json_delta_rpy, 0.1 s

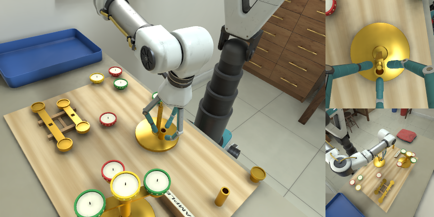R 469 6 60, -4 -12 -99, -61 79 -7, 31, tips 0 -22 199, 20 11 199, -19 11 200. Base. Camera 876 246 572, -63 -39 -67, -61 79 11

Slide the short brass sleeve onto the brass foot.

{"arm": {"position": {"x": 0.7, "y": 0.2, "z": -0.5}, "grip": 0.13, "thumb": {"thumb_x": 0.0, "thumb_y": 2.7, "thumb_z": 0.0}, "index": {"index_x": -1.6, "index_y": -0.9, "index_z": 0.0}, "middle": {"middle_x": 2.4, "middle_y": -1.5, "middle_z": 0.0}}}
